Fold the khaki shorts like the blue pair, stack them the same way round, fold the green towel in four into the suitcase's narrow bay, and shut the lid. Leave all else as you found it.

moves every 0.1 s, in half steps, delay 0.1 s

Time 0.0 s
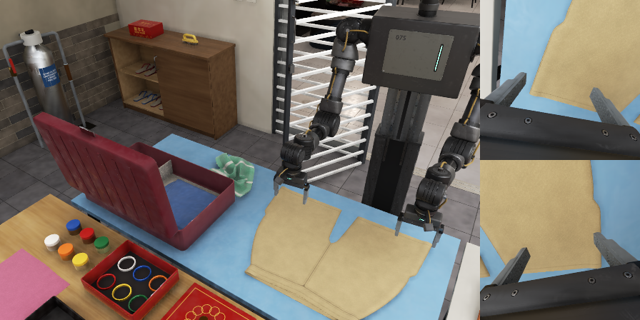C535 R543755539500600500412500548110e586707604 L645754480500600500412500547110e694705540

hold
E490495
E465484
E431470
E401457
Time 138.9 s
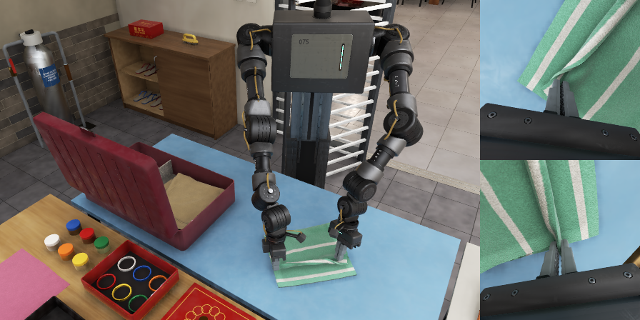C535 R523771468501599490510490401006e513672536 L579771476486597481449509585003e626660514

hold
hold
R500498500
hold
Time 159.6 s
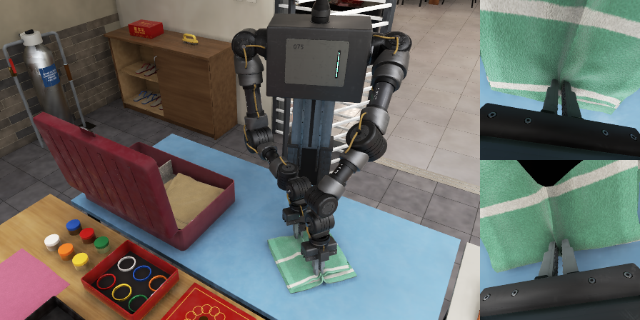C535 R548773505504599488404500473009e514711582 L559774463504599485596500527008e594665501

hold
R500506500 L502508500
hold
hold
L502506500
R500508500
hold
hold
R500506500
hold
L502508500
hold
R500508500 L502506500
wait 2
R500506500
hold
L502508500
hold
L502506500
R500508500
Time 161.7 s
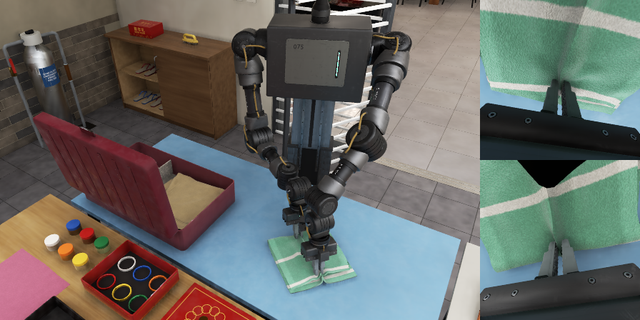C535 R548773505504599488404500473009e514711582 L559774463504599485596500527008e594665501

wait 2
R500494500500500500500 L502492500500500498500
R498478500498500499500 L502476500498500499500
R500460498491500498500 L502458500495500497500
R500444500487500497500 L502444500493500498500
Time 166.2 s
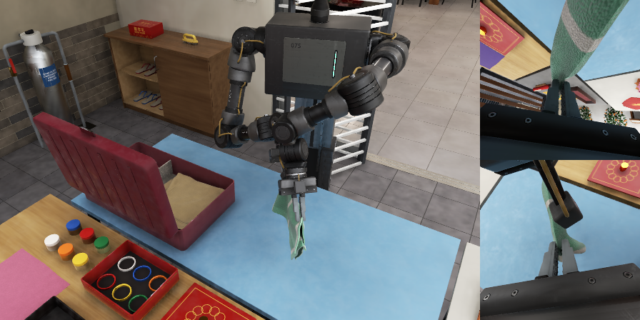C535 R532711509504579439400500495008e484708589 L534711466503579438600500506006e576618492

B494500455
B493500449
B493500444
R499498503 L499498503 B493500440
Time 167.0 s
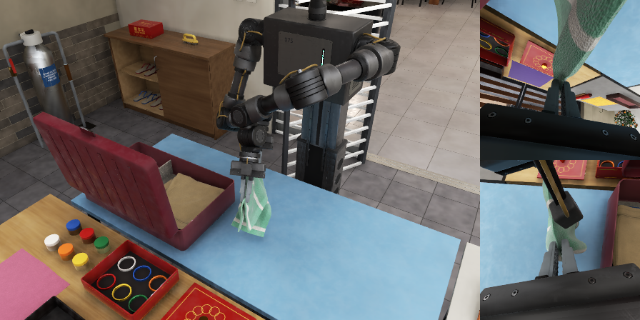C535 R504711534483579441404500528008e485708627 L492711493483579441596500472006e538618504

B491501422
L500500500 B490501419
B490501418
L500500503500502500500 B489501416
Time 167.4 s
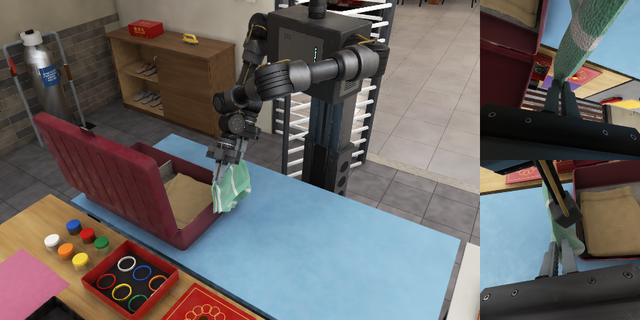C535 R489711557470579447413500550008e493708651 L468711519470579446587500450006e516618519

B489501414
B489501414
R502498501 B490501414
B489502412
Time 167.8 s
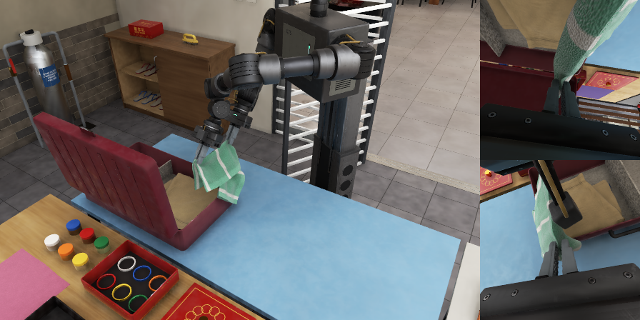C535 R480711588456579458431500572008e508708674 L449711558455579458569500427006e497618541

B489502412
B489502412
B490502414
B490502416
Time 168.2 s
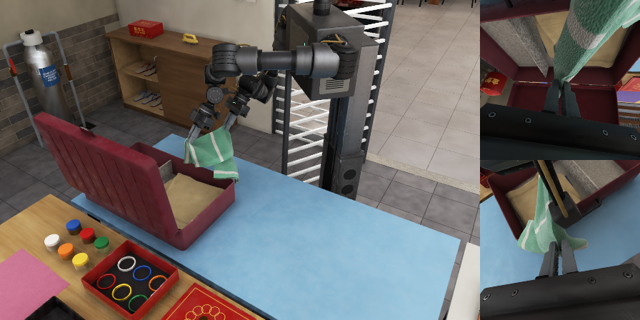C535 R479711613447579469450501586008e530708693 L442711592447579469550500413006e484618567

B490502418
B490502420
B490502422
B491502424
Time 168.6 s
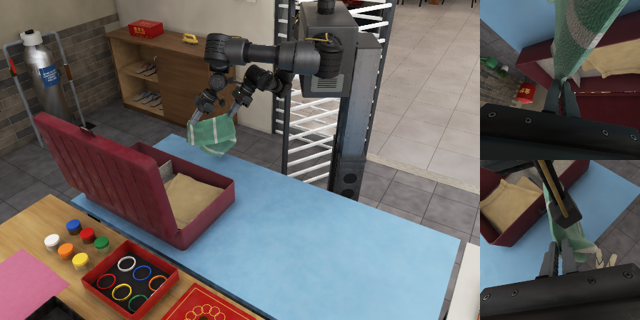C535 R486711642441579484474500597008e553708705 L444711631440579484525500403006e478618594

B491502427
B492502432
B492502435
B493502439
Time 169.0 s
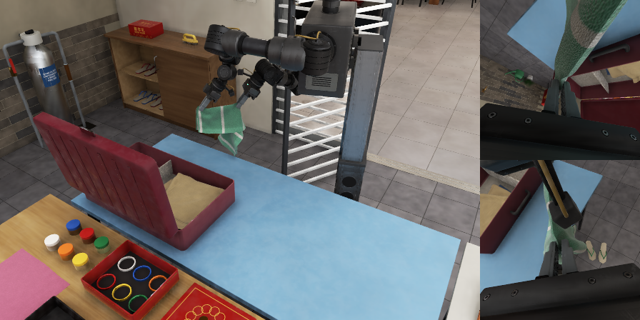C535 R495711661439579495492501600008e574708711 L451711657439579495508500400006e479618617

R499500498 B494502443
L499498498 B495502448
B495502452
B495502456
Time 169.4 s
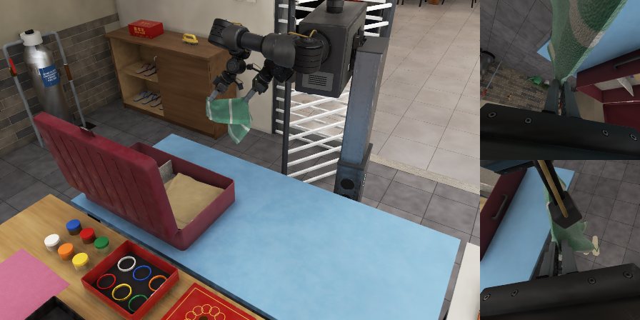C535 R505711675439579504508501600008e591708712 L461711678439579505492500400006e482618634

B496502462
L501500497 B497502467
R499498498 B498502473
B498502478
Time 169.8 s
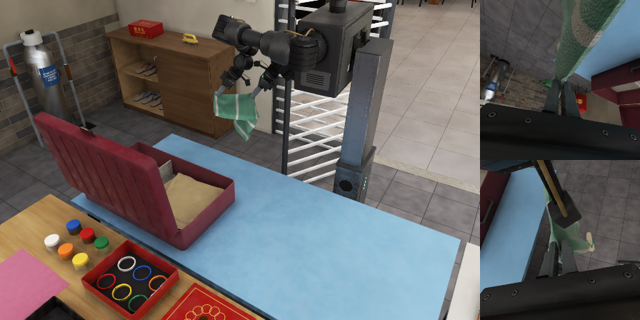C535 R512711683440579510517500598008e602708712 L469711690439579511482500402006e485618645

B498502484
R499500498 L498500497500498500500 B499502490
B502502495
B510502498
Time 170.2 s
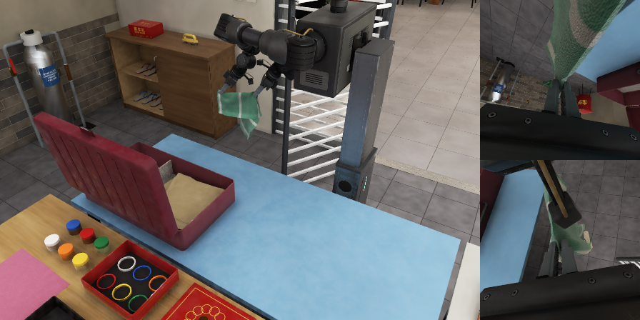C535 R514711685440579512520500598008e604708711 L471711693439579512480500402006e486618648

B523502497
B538501492
B549501486
B557500487
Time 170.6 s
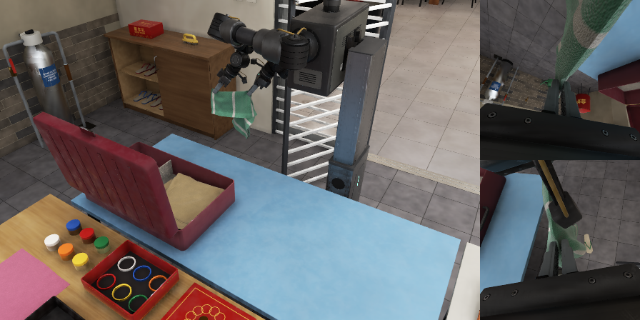C535 R501711691440579511519500598008e591708720 L459711699439579511482500402006e474618654

B559500488
B558499488
B550499489
B541499490
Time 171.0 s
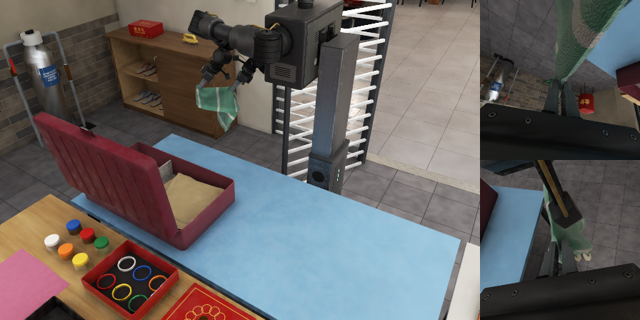C535 R481711706440579511520501598008e572708733 L439711715440579511481500402006e455618669

B527499492
B512499493
hold
B500499500
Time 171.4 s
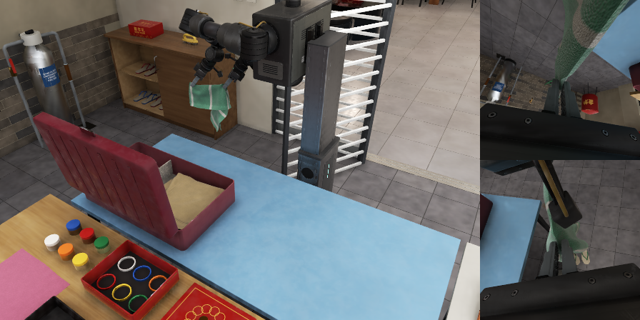C535 R476712712440579512521501598008e568708737 L434712721440579512479500402006e449618675

B502499503
B503499503
B504499502
B505499501
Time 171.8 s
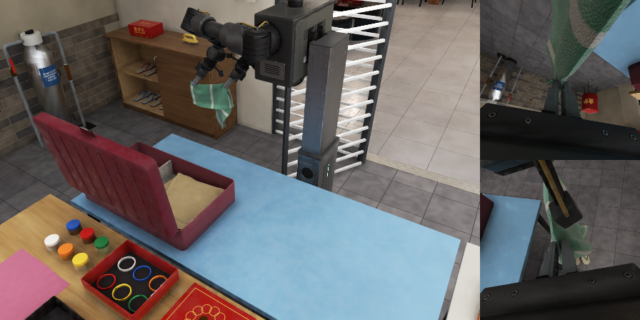C535 R476711712440579512521500598008e567708738 L433711721440579512480500402006e448618675

B506499500
B507499500
B508499500
B508499500
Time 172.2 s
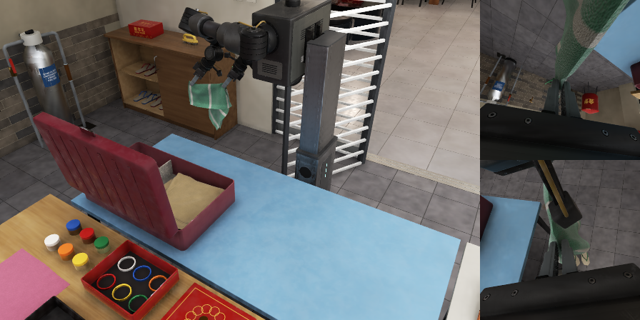C535 R474711714440579512521500598008e565708740 L432711722440579512480500402006e446618677

B509499500
B509499500
B510499500
B510499500
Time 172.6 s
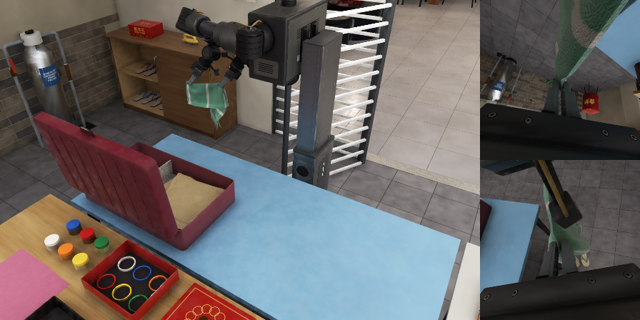C535 R471711716440579512521500598008e562708742 L428711725440579512480500402006e443618679

B511499501
B511499501
B511499501
B511499501
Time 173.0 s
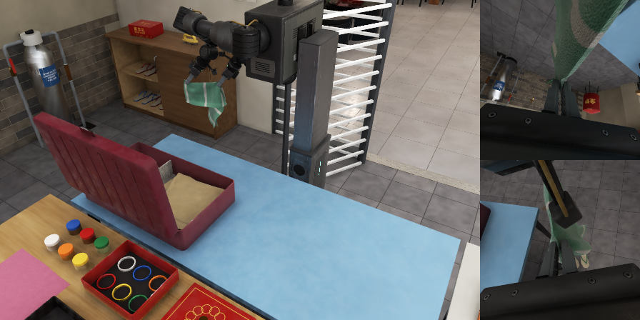C535 R467711719440579513521500598008e558708745 L424711728440579513480500402006e439618682

B511499501
B511499501
B511499501
B510499501
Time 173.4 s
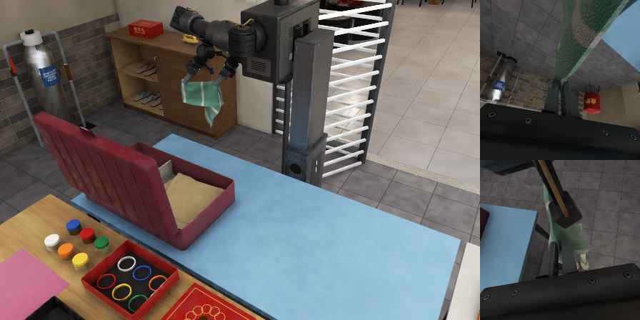C535 R463711722440579513521500598008e554708747 L421711730440579513480500402006e435618685

B510499501
B510499500
B509499500
B508499500
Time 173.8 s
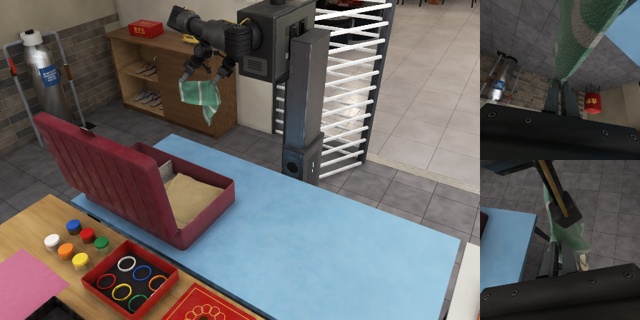C535 R460711724440579512521500598008e551708750 L417711733440579512480500402006e432618687

B508499500
B508499500
B507499501
R500500500 B506499501
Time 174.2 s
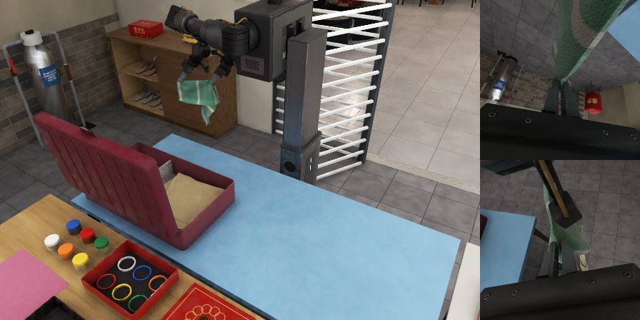C535 R457711726440579512521500598008e548708752 L415711735440579512480500402006e429618689

B505499500
B504499500
B503499499
hold
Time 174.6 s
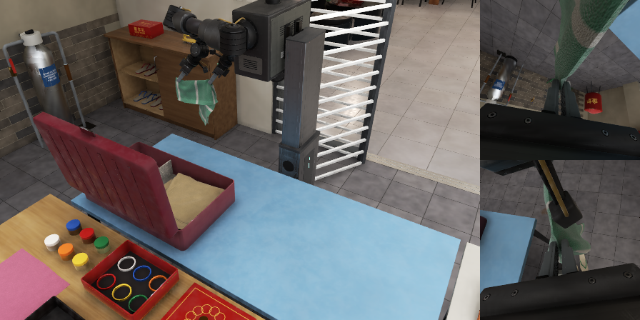C535 R456711727440579512521500598008e546708753 L413711736440579512480500402006e428618690

hold
hold
hold
B500500500
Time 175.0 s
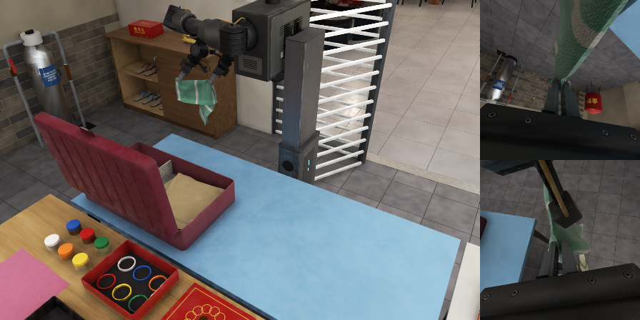C535 R456711727440579512521500598008e546708753 L413711736440579512480500402006e428618690

hold
hold
hold
hold
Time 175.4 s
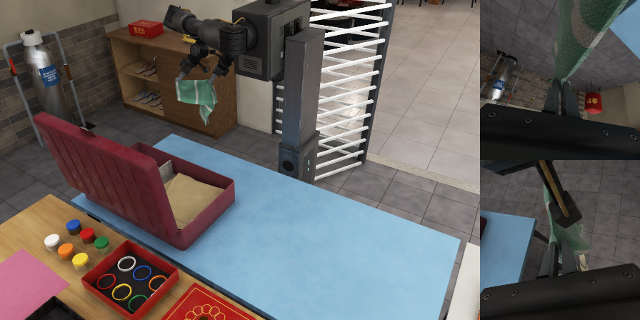C535 R455711727440579512521500598008e546708753 L413711736440579512480500402006e428618690

hold
hold
hold
hold
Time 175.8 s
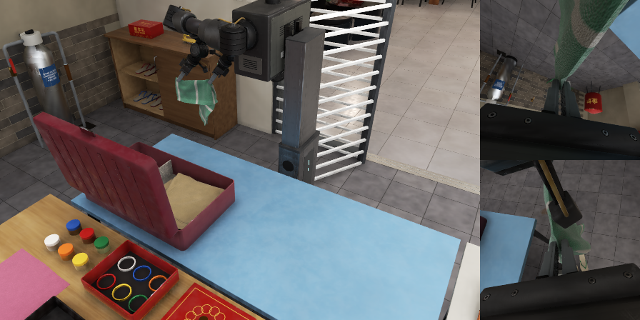C535 R455711727440579512521500598008e546708753 L413711736440579512480500402006e428618690

hold
hold
hold
hold
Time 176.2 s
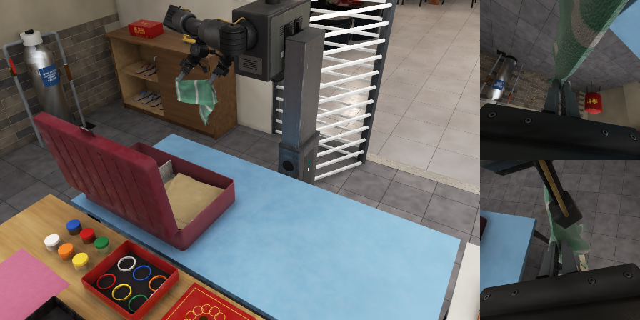C535 R455711727440579512521500598008e546708753 L413711736440579512480500402006e428618690

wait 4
B500500502
B500500504
B500500506
B500500507
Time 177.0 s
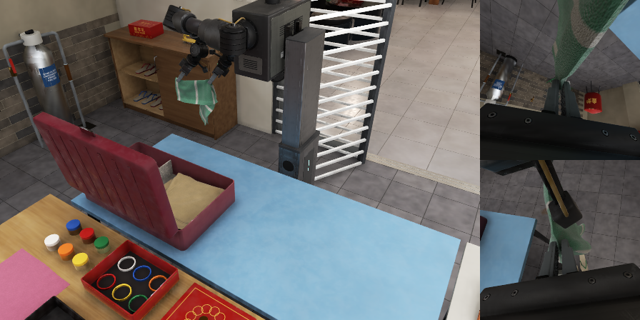C535 R455711726440579512520500598008e546708753 L412711735440579512480500402006e428618689

B500500509
B500500511
B499500513
B499500514
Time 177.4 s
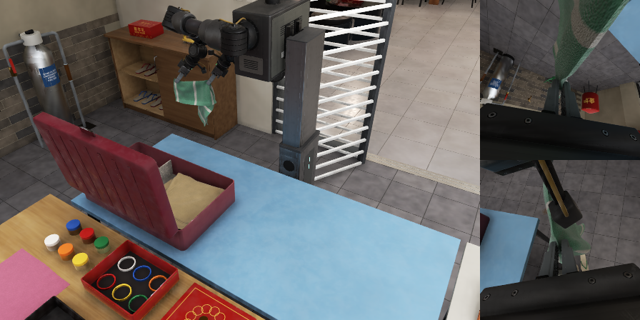C535 R453711724440579510517500598008e543708753 L410711731439579510483500401006e427618685

B500500515
B500500516
B500500517
B500500517
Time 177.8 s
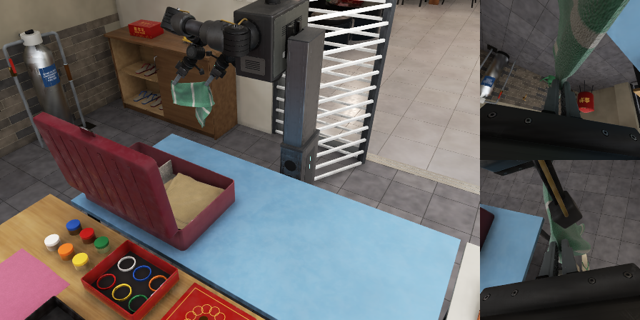C535 R450711719439579507512500599008e539708753 L407711724439579507488500401006e426618680

B500500517
B499500518
B499500518
B500500517
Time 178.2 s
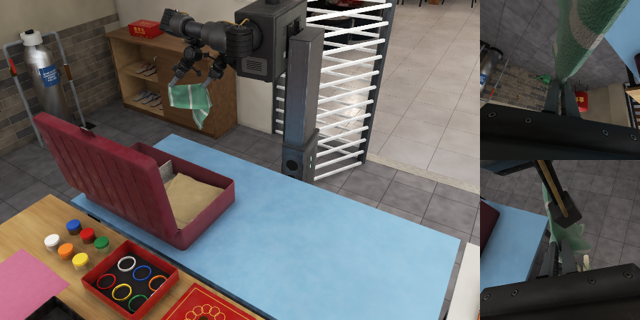C535 R448711715439579505508500600008e534708752 L405711718439579504493500400006e425618673

B500500517
B500500516
B500500516
B500500514
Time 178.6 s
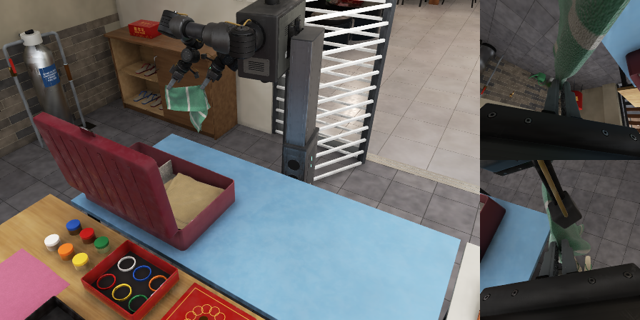C535 R446711710439579502503500600008e530708752 L402711711438579501498500400006e425618668

B499500513
B499500511
B500500510
B500500508
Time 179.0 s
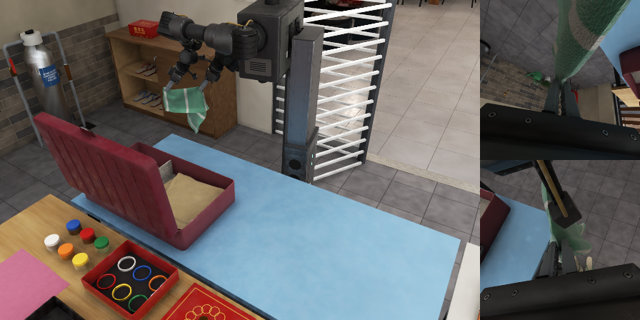C535 R444711706439579499500500600008e527708751 L401711705438579499501500400006e425618664

B500500507
B500500505
hold
hold
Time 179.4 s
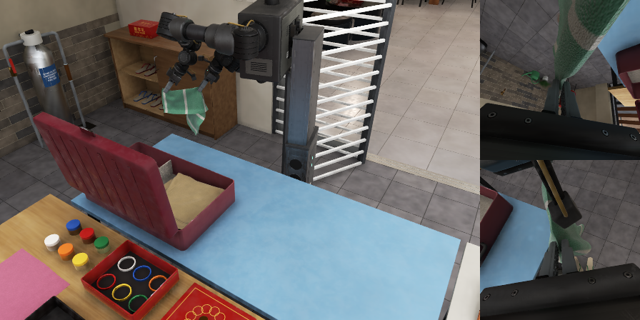C535 R443711704439579498498500600008e525708751 L400711703438579498503500400006e425618662

hold
hold
hold
hold
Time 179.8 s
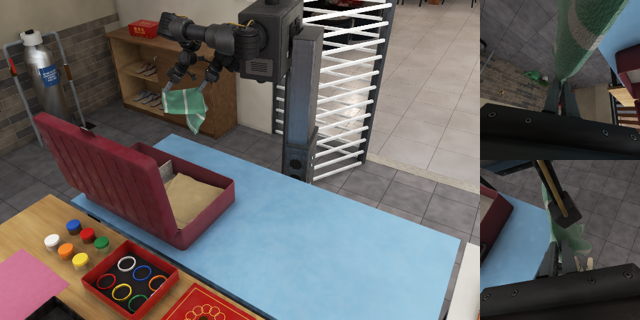C535 R443711704439579498498501600008e525708751 L400711703438579498503500400006e425618662

hold
hold
hold
hold
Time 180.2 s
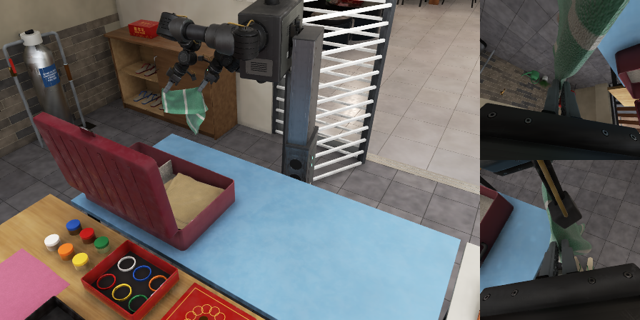C535 R443711704439579498498500600008e525708751 L400711703438579498503500400006e425618662

hold
hold
hold
hold
